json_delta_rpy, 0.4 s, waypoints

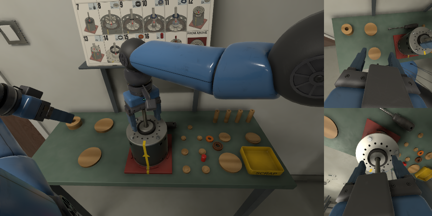R 471 194 962, 0 0 -100, 51 -86 0, 78. L 454 446 1026, 53 -22 -82, -39 -92 0, 66. Base. Camera 105 140 1314, 77 -1 -64, -5 -100 -5

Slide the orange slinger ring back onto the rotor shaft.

{"right": {"position": {"x": -16.5, "y": -42.8, "z": 39.9}, "rotation": {"roll": -0.1, "pitch": 0.4, "yaw": 1.9}, "grip": 0.49}, "left": {"position": {"x": -0.3, "y": -0.1, "z": 0.2}}, "base": {"forward": 0.2, "left": 0.2, "turn_left": 0.0}}
